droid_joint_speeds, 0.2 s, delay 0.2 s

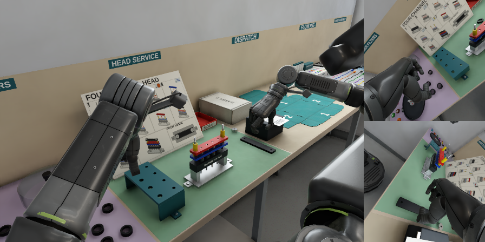R joints 88 68 -69 95 117 -78 -59, 478 -300 922, 8 0 -100, 11 99 1, 25, tips 16 19 107, 16 75 108, 6 43 74, -10 41 66, -21 39 59. L joints 121 69 -80 120 88 -85 43, 443 267 1054, 0 0 -100, -99 17 0, 16, tips 17 -25 106, 17 -69 107, 6 -43 74, -10 -41 66, -22 -39 60. Torso joints 199. Base. Camera -10 476 1390, 70 -57 -43, -64 -77 -4

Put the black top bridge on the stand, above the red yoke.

[-0.12, -0.02, -0.02, -0.03, -0.03, 0.06, -0.10, 0.73, 0.000, 0.000, 0.000, 0.000, 0.000, 0.000, 0.000, 0.000, 0.000, 0.000, 0.000, 0.000, 0.000, 0.000, 0.000, 0.00, 0.00, 0.00, 0.00, 0.00, 0.00, 0.00, 0.83, 0.000, 0.000, 0.000, 0.000, 0.000, 0.000, 0.000, 0.000, 0.000, 0.000, 0.000, 0.000, 0.000, 0.000, 0.000, 0.000, 0.000, 0.000, 0.00]
